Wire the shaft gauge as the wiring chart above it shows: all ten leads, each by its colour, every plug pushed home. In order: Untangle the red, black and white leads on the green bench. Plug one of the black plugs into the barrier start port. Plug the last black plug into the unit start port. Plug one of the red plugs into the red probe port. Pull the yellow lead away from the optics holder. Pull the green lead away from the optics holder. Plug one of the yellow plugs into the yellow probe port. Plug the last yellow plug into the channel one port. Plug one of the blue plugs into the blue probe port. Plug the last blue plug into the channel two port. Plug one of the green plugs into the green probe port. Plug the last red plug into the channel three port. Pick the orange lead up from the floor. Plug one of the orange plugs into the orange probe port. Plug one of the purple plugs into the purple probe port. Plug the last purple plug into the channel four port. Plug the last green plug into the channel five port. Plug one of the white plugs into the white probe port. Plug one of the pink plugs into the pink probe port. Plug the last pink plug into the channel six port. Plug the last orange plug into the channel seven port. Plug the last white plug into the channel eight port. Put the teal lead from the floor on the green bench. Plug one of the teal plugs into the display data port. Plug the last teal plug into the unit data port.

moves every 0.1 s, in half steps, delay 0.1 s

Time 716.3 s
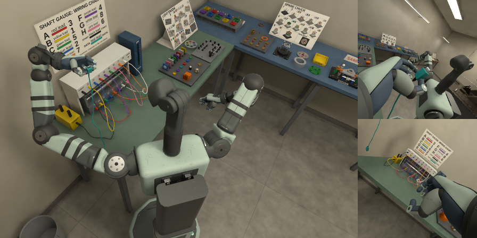C552 R562750476459591493417466544014t514521590i514558591m506537562r492534555e597665436 L438649420572518433432500427007t514475591i516449592m506462553r492464547e395698382

B542444502
L503498496 B543442502
B545440501
Lt502494497 B545439501
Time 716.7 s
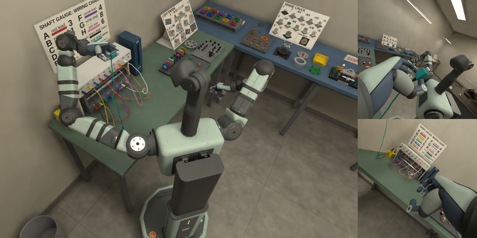C552 R579750501459591493417466544014t514521590i514558591m506537562r492534555e614664460 L455649443572518433432500426007t514475591i516449592m506462553r492464547e413698405

B546438502
B546438502
B546438502
B545438501
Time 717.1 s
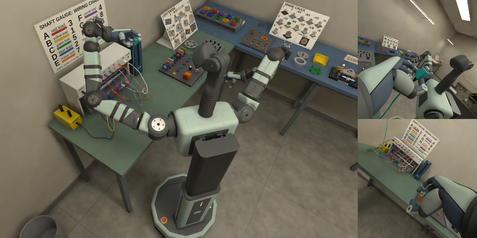C552 R598750527459591492417466543014t514521590i514558591m506537562r492534555e633664487 L474649469573518434433500426007t516475590i516450592m506462553r492464547e431698431

B545439502
B544440502
B544441502
B542443501
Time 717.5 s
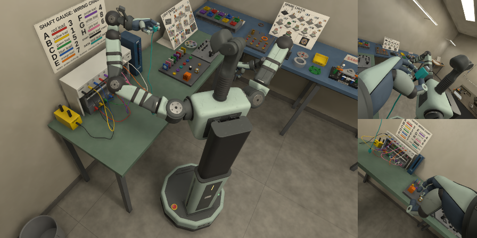C552 R613750549459591492417466543014t514521590i514558591m506537562r492534555e646664506 L490649491573518434433500426007t516475590i516450592m506462553r492464547e445698449

B540446501
B538449501
B536452502
B534455502
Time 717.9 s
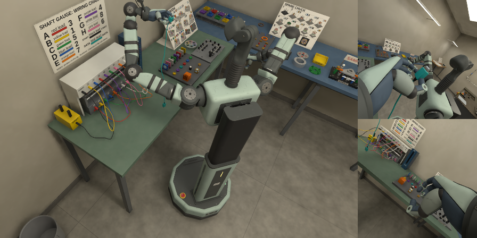C552 R629750572459591492416466543014t514521590i514558591m506537562r492534555e663664529 L506649513573518434433500426007t516475590i516450592m506462553r492464547e461698472

B531458501
R498498498 B528462501
B525466501
B521471501
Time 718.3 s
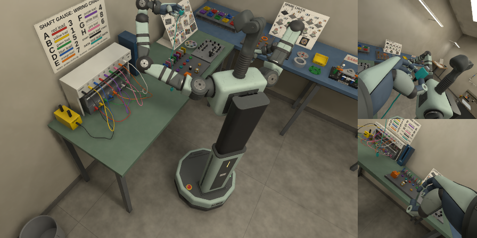C552 R641750590459591492416466542014t514521590i514558591m506537562r492534555e675664547 L518649530573518435433500425007t516475590i516450592m506462553r492464547e474698489

B518475500
B515480500
B512484500
B508489501
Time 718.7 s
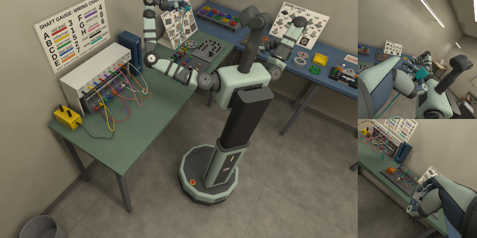C552 R648750600459591492416465542014t514521590i514558591m506537562r492534555e683664558 L525649540573518435434500425007t516475590i516450592m506462553r492464547e482698500

B504494501
hold
hold
hold
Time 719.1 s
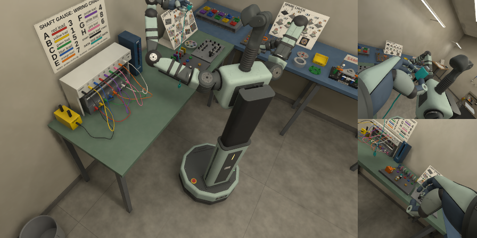C552 R649750602459591492416466542014t514521590i514558591m506537562r492534555e685664562 L527649542574518435434500425007t516475590i516450592m506462553r492464547e484698503

hold
hold
hold
hold
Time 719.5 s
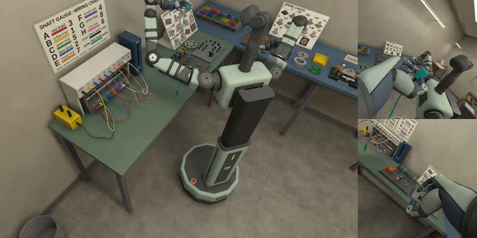C552 R649750602459591492416466542014t514521590i514558591m506537562r492534555e685664562 L526649542574518435434500425007t516475590i516450592m506462553r492464547e484698503

hold
hold
hold
hold
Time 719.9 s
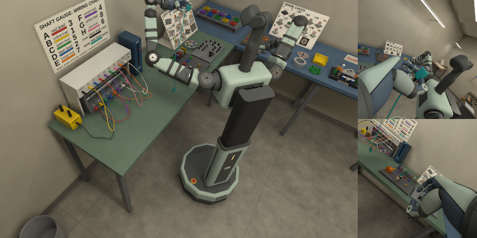C552 R649750601459591492416466542014t514521590i514558591m506537562r492534555e685664562 L526649542574518435434500425007t516475590i516450592m506462553r492464547e484698503

hold
hold
hold
hold
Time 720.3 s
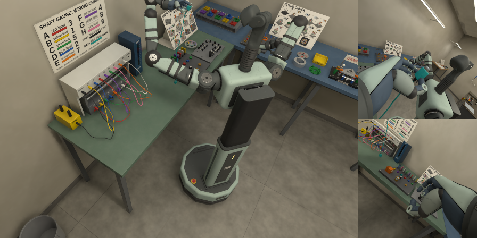C552 R649750602459591492416466542014t514521590i514558591m506537562r492534555e685664562 L526649542574518435434500425007t516475590i516450592m506462553r492464547e484698503

hold
hold
hold
hold
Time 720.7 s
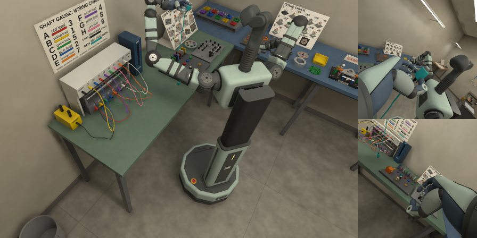C552 R649750602459591492416466542014t514521590i514558591m506537562r492534555e685664562 L526649542574518435434500425007t516475590i516450592m506462553r492464547e484698503

hold
hold
hold
hold
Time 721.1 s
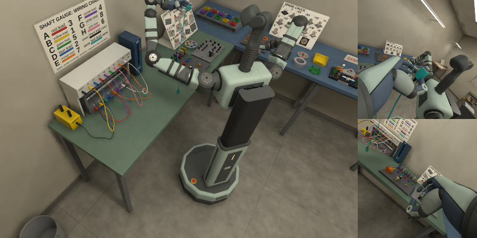C552 R649750602459591492416466542014t514521590i514558591m506537562r492534555e685664562 L526649542574518435434500425007t516475590i516450592m506462553r492464547e484698503

hold
hold
hold
hold
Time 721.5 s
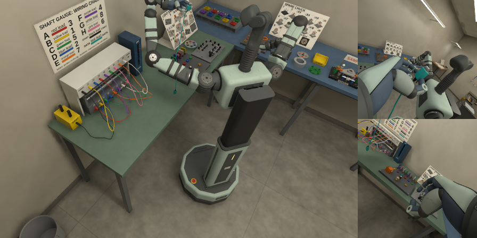C552 R649750602459591492416466542014t514521590i514558591m506537562r492534555e685664562 L526649542574518435434500425007t516475590i516450592m506462553r492464547e484698503

hold
hold
hold
hold
